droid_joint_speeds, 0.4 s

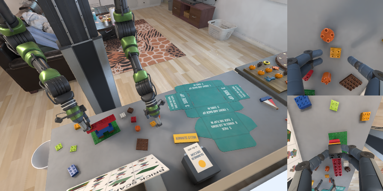R joints -12 -32 111 -9 -39 -159, 306 -172 153, 0 9 -100, -100 4 1, 26, tips 0 -21 144, 12 22 146, -12 22 146. L joints -14 -9 72 -20 -26 -152, 415 156 34, 0 1 -100, 100 -1 0, 60, tips 0 39 138, 12 -38 139, -12 -38 139. Torso joints 837. Base. Camera 783 -97 735, -60 33 -73, 54 84 -6

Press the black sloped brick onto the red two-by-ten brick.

[0.01, 0.01, -0.05, 0.00, 0.03, 0.00, 0.92, 0.000, 0.000, 0.000, 0.000, 0.000, 0.000, 0.000, 0.000, 0.000, 0.00, 0.00, 0.00, 0.00, 0.00, 0.00, 0.53, 0.000, 0.000, 0.000, 0.000, 0.000, 0.000, 0.000, 0.000, 0.000, 0.000, 0.000, 0.000, 0.000]
